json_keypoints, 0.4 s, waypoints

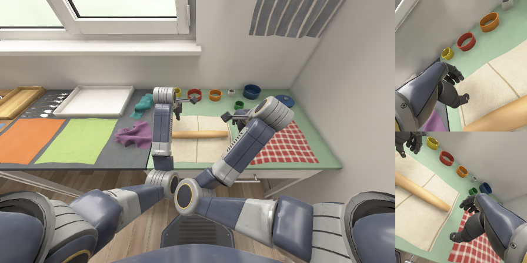R 448 -165 942, 0 0 -100, 100 0 0, 72, tips 15 3 125, 21 89 126, 4 90 125, -12 89 122, -28 92 108. L 599 100 878, 1 -1 -100, -100 0 -1, 39, tips 15 -22 124, 21 -75 125, 4 -76 125, -12 -75 122, -27 -77 109. Base. Head 0 53. Camera 108 0 1379, 60 0 -80, 0 -100 0
{"right": {"points": [448.5, -164.8, 1061.7, 402.4, -164.9, 941.8, 493.9, -164.9, 941.6], "thumb": [15.2, 2.9, 124.5], "index": [20.9, 88.6, 125.5], "middle": [4.1, 90.1, 125.2], "ring": [-12.3, 88.8, 121.6], "little": [-27.7, 92.0, 108.1]}, "left": {"points": [598.6, 100.7, 997.7, 570.2, 99.9, 877.5, 628.8, 100.1, 878.0], "thumb": [15.2, -21.7, 124.0], "index": [20.8, -74.9, 125.1], "middle": [4.1, -75.7, 125.1], "ring": [-12.4, -75.4, 121.7], "little": [-27.1, -77.3, 109.1]}, "base": [0.0, 0.0, 0.000], "head": [0.002, 0.919]}

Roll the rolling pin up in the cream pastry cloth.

{"right": {"points": [448.2, -165.2, 1061.7, 409.6, -165.2, 941.8, 486.4, -165.1, 941.7], "thumb": [15.2, 10.6, 124.6], "index": [20.9, 81.9, 125.5], "middle": [4.1, 82.1, 125.2], "ring": [-12.3, 81.5, 121.6], "little": [-27.6, 83.3, 109.0]}, "left": {"points": [614.1, 115.6, 984.1, 584.7, 114.8, 863.9, 645.0, 115.0, 864.3], "thumb": [15.3, -18.9, 124.0], "index": [20.8, -74.4, 125.1], "middle": [4.1, -74.3, 125.1], "ring": [-12.4, -75.0, 121.7], "little": [-27.2, -77.2, 109.1]}, "base": [-0.1, -0.2, 0.000]}
